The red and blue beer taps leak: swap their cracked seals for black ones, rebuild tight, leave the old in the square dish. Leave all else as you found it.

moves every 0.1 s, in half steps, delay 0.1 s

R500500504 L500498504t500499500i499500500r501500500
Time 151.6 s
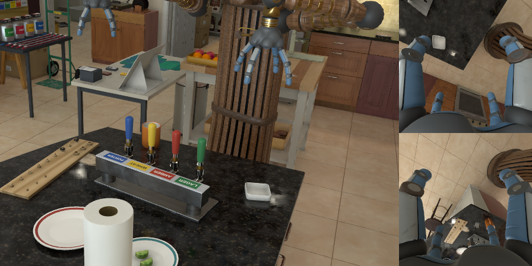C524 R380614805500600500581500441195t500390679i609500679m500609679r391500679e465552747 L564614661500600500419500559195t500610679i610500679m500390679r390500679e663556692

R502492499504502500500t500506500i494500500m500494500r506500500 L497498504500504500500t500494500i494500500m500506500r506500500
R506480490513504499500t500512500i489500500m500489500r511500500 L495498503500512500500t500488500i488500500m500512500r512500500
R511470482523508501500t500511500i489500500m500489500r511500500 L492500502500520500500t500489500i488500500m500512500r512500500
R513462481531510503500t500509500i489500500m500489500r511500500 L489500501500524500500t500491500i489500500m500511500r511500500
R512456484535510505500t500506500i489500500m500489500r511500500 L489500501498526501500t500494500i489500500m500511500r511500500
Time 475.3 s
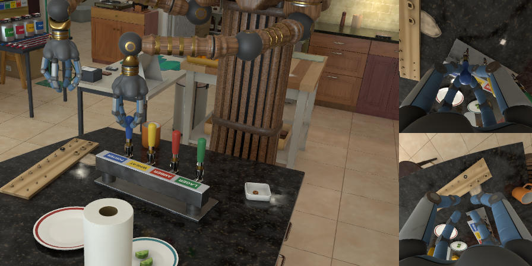C524 R377640660500600500599500489041t500469679i530500679m500530678r469500679e398555763 L445659629500600499563500577022t500521678i521501679m500480679r479500679e547586654

L503496501500406500500
L505496503500406500500
L505496503500408500500e490502509
L504496501500408500500
L505496503498406501500
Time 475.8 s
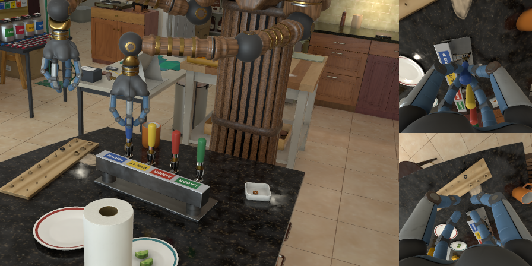C524 R377640660500600500599500489041t500469679i530500679m500530678r469500679e398555763 L445658629500600500479500598022t500521678i521500679m500480679r479500679e547586654

L503496503498406501500e490502509
L503496503500406500500
L504496501500406500500e485500511
L504496501501414502500
L505496503501450502500
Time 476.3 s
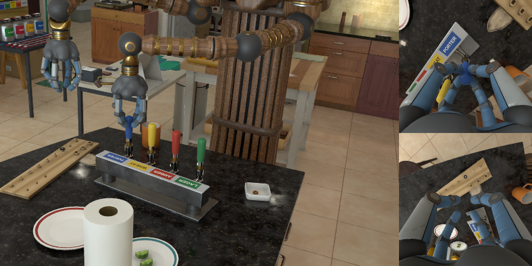C524 R377640660500600500599500489041t500469679i530500679m500530678r469500679e398555763 L445658629500600500410500544022t500521678i521500679m500480679r479500679e547586654

L505496503500484500500
Lt500490495i485498492m499515492r515502492
Lt500492497i487498494m499513494r512502494
hold
Lt500492496
Lr513501493
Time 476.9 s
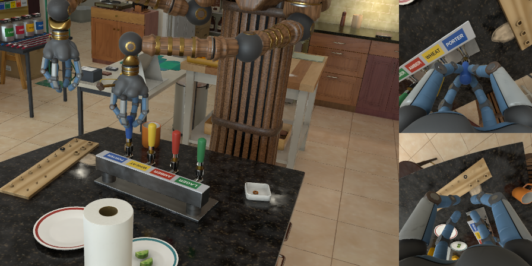C524 R377640660500600500599500489041t500469679i530500679m500530678r469500679e398555763 L445658629500600500403500523023t500522679i521500679m500479679r479500679e547587654

L503496503
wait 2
Lm500513493
L505496503500504500500t500496498i494499497m500506497r506501497
L505496503500508500500t500501500i501500500m499500500r499500500
L504496501500510500500m500499500
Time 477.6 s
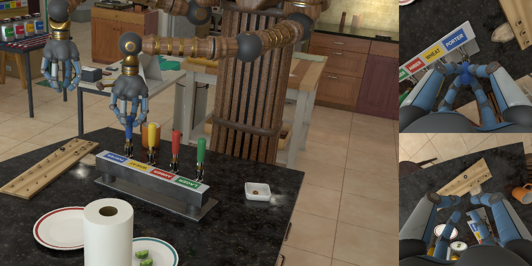C524 R377640660500600500599500489041t500469679i530500679m500530678r469500679e398555763 L445658629500600500403500524023t500522679i521500679m500479679r479500679e547587654

L504496501500514500500t500502500i502500500m500498500r499500500
L505496503500530500500t500502500i502500500m501498500r499500500
L503498503500548500500t500503499i503500499m501497499r497500499
L504498501500568500500t500503500i503500500m500497500r496500500e489498510
L505498503500584500500i503500500m500496500r497500500
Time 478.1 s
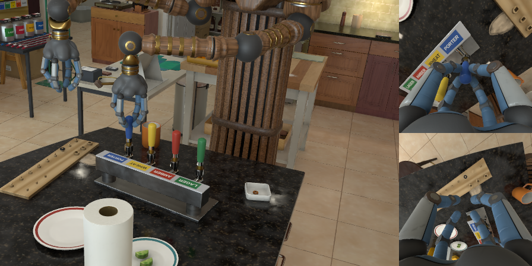C524 R377640660500600500599500489041t500469679i530500679m500530678r469500679e398555763 L444658629500600500412500547029t500525679i524500679m500476680r476501679e547587654

L505498503500592500500m500497500e492498509
L503500503500594500500
L503498501500594500500
L504498501500594500500e486498509
L504498501500594500500r500499500
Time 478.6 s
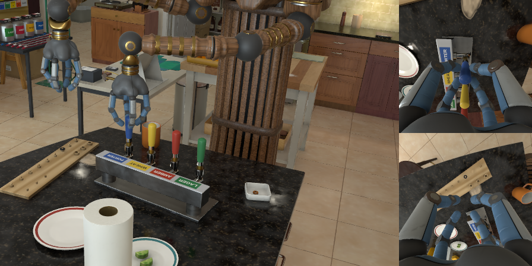C524 R377640660500600500599500489041t500469679i530500679m500530678r469500679e398555763 L445658629500600499478501598035t500527679i527500679m500472679r473501679e547586654

L504496501500594500500
L505496503500594500500e488500508
L505498503500594500500
L503498503500594500500
L503498503500592500500e482502510
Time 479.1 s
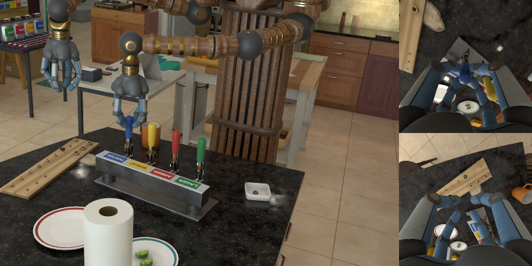C524 R377640660500600500599500489041t500469679i530500679m500530678r469500679e398555763 L445658629500600499564501577035t500527679i527500679m500472679r473500679e548585653

L504498501500592500500
L504496501500594500500
L505498503500594500500e484500509
L503498503500594500500
L504498501500594500500
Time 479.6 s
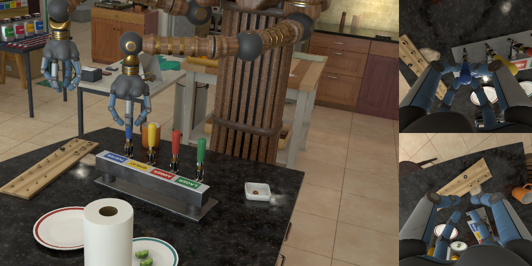C524 R377640660500600500599500489041t500469679i530500679m500530678r469500679e398555763 L445658629500600500600500498035t500527679i527500679m500472679r473500679e548585653

L505498503500594500500e484500509
L503498503498594501500
L503496501498594501500
L505498503500592500500e482502510
L505498503500592500500
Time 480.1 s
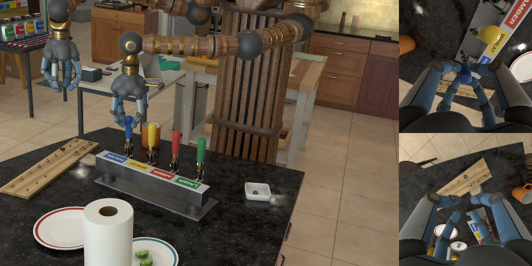C524 R377640660500600500599500489041t500469679i530500679m500530678r469500679e398556763 L444658629500600500560500420035t500527679i527500679m500472679r473500679e548585654

L505498503500594500500
L505500503500594500500e484502509
L503498501498594501500
L503496501498594501500
L505496503500594500500e490500509
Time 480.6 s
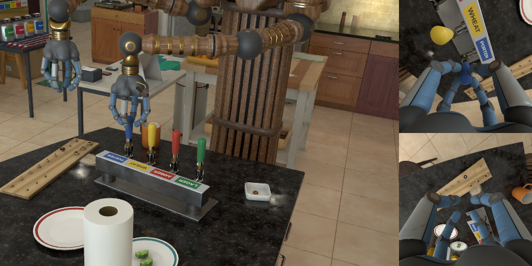C524 R377640660500600500599500489041t500469679i530500679m500530678r469500679e398556763 L445658629500600500475500403035t500527679i527500679m500472679r473500679e547585654

L505498503500594500500
L504498501500594500500
L505500503500584500500e488504508
L503496501500548500500
L503496501500516500500
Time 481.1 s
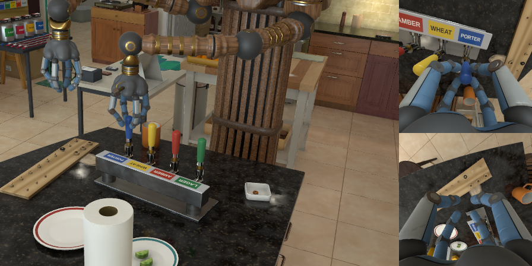C524 R377640660500600500599500489041t500469679i530500679m500530678r469500679e398555763 L445658629500600500409500457035t500527679i527500679m500472679r473500679e547584654

hold
hold
hold
hold
L504500501
hold
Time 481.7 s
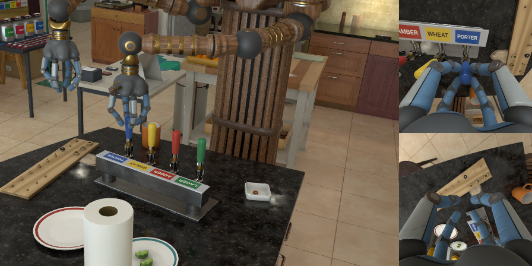C524 R377640660500600500599500489041t500469679i530500679m500530678r469500679e398555763 L445658629500600500407500464035t500527679i527500679m500472679r473500679e547584654

hold
Lt500499500i499500500m500501500r501500500
L505498503501496502500t500495500i494500500m500506500r506500500
L505498503501492502500
L505498503500490500500t500495500i494500500m500506500r506500500
L503498501500486500500t500495499i494500499m500506499r507500499
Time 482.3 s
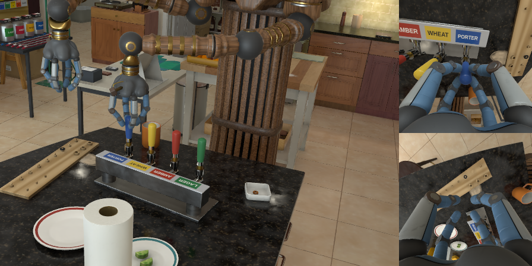C524 R377640660500600500599500489041t500469679i530500679m500530678r469500679e398555763 L445658629500600500408500461028t500524679i523500680m500476679r477500680e548585653

L503498501500470500500t500499500i498500499m500502499r503501499
L505498503498452501500t500495497i491500495m500508495r509501495
L505498503498432501500t500491495i484500492m500515492r515501492e492498507
L504498501500414500500t500487493i480499489m499519490r519501489
L504496501500408500500
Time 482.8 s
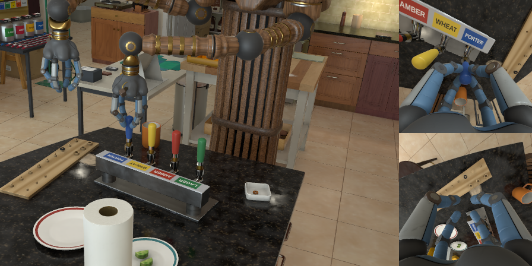C524 R377640660500600500599500489041t500469679i530500679m500530678r469500679e398555763 L445658629500600499429499430023t500522679i522501679m500479679r479499679e548584653

L505496503501406502500m499517491e487502511
Re501512489 L505496503501406502500
L504496501500406500500e485504511
L504496501500406500500
L503496501500406500500e485498511
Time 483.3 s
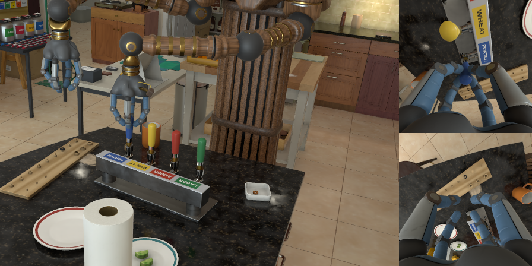C524 R377640660500600500599500489041t500469679i530500679m500530678r469500679e398556763 L445658629500600500510500401022t500521679i521500679m500479679r480499679e548585653

L503496503500406500500
L503496503500406500500
L505496503500406500500e489500510
L505496503500406500500
L504496501501406502500
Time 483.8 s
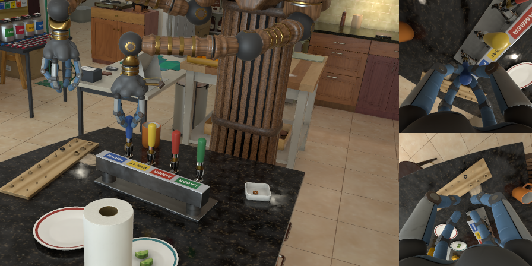C524 R377640660500600500599500489041t500469679i530500679m500530678r469500679e398556763 L445658629500600500585500447022t500521679i521500679m500479679r480499679e547585654

L504496501501406502500e490506507
L504496501500406500500r518502490
L503496503500406500500e487498511
L503496503500406500500
L504496501500406500500
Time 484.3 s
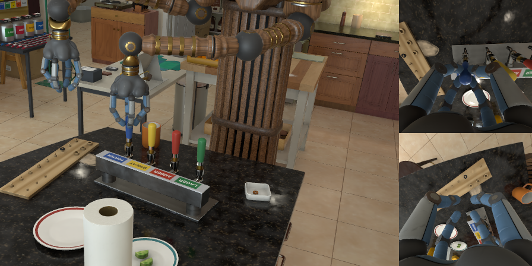C524 R377640660500600500599500489041t500469679i530500679m500530678r469500679e398556763 L445658629500600500594500533022t500521679i521500679m500479679r480499679e547585654

L505496503500406500500
L505496503500406500500e489502510
L505496503499406503500
L504496501499406503500
L504496501500406500500e483502512
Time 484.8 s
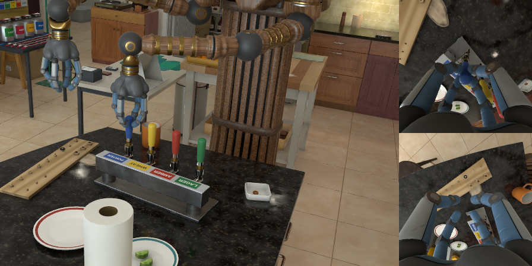C524 R377640660500600500599500489041t500469679i530500679m500530678r469500679e398556763 L445658629500600500532500595022t500521679i521500679m500479679r480499679e548586653

L503496501500406500500
L503496503500406500500
L505496503501406502500e487500506
L505496503501406502500
L505496503500406500500i481498490m498517491r518503490
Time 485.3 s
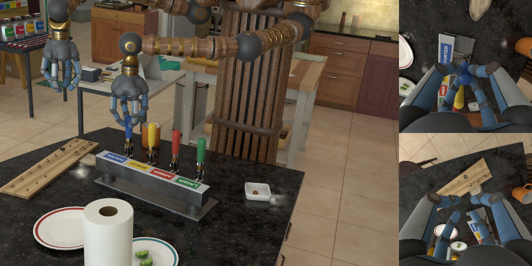C524 R377640660500600500599500489041t500469679i530500679m500530678r469500679e398556763 L444658629500600500445500584022t500521679i521500679m500479679r480499679e547586654

L505496503500406500500e482502510
L503496501498416501500
L504496501498450501500
L505496503
hold
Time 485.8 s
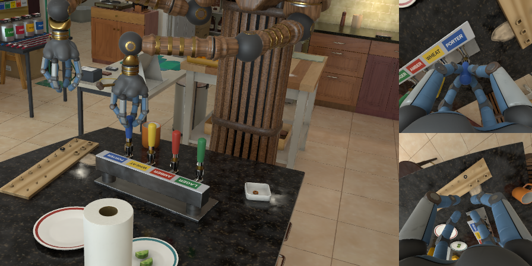C524 R377640660500600500599500489041t500469679i530500679m500530678r469500679e398556763 L445658629500600499403500523022t500521679i521500679m499479679r479500679e548586654

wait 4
L505494503m500516491
hold
hold
L503494501500504500500t500492496i487499493m500512494r513501493
L503494501500506500500t500498499i496500498m500503498r504500498
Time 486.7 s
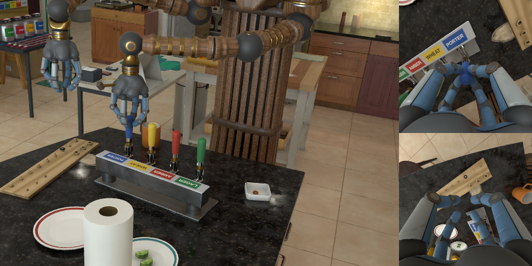C524 R377640660500600500599500489041t500469679i530500679m500530678r469500679e398556763 L445658629500600499403500523022t500521679i521500679m499479679r479500679e548586653

L505494503500510500500t500501500i501500500m500499500r499500500
L505494503500514500500t500501500i501500500m500499500r499500500
L505496503500530500500t500502500i502500500m500499500r499500500
L503496503500548500500t500502499i502500499m500498499r498500499
L505498503500568500500t500504499i505501499m501496499r495500499e486496509
